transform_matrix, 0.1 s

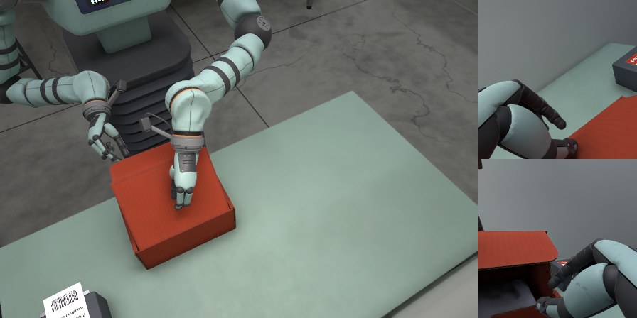R 371 -155 162, 75 30 -59, 59 -72 38, 7, tips 13 25 105, 13 53 105, 6 37 60. L 552 -93 177, 1 -38 -92, -98 18 -9, 7, tips 13 -25 104, 13 -53 105, 6 -37 62. Base. Camera 916 -138 800, -51 28 -82, 50 86 -2
right matrix: 0.310 0.589 0.747 0.371 0.628 -0.716 0.304 -0.155 0.714 0.375 -0.592 0.162; gripper: 0.007; thumb: 0.013 0.025 0.105; index: 0.013 0.053 0.105; middle: 0.006 0.037 0.060
left matrix: -0.203 -0.979 0.010 0.552 -0.906 0.184 -0.381 -0.093 0.372 -0.086 -0.924 0.177; gripper: 0.007; thumb: 0.013 -0.025 0.104; index: 0.013 -0.053 0.105; middle: 0.006 -0.037 0.062
base: 0.000 0.000 0.000

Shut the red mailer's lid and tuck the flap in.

right matrix: 0.246 0.733 0.634 0.353 0.806 -0.518 0.286 -0.125 0.538 0.441 -0.718 0.167; middle: 0.006 0.037 0.061
left matrix: -0.203 -0.979 0.010 0.552 -0.906 0.184 -0.381 -0.093 0.371 -0.086 -0.924 0.177; gripper: 0.008; thumb: 0.013 -0.024 0.104; index: 0.013 -0.054 0.105
